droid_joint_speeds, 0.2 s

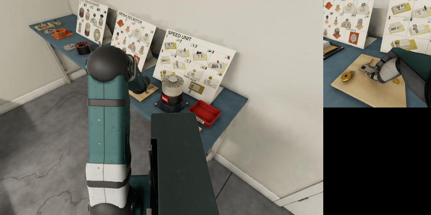R joints 95 33 109 -15 51, 45 -642 26, 44 -44 -79, -68 -73 3, 4, tips 16 31 124, 16 57 125, 6 44 71. Torso joints 490. Base. Head -92 48. Camera -63 94 641, -2 -67 -74, -100 4 0

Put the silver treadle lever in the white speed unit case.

[0.00, 0.00, 0.00, 0.00, 0.00, 1.00, 0.000, 0.021, -0.010, 0.003, -0.016, -0.010, 0.000, 0.000, -0.007, 0.000, 0.000, 0.000, 0.00, 0.00, 0.00]
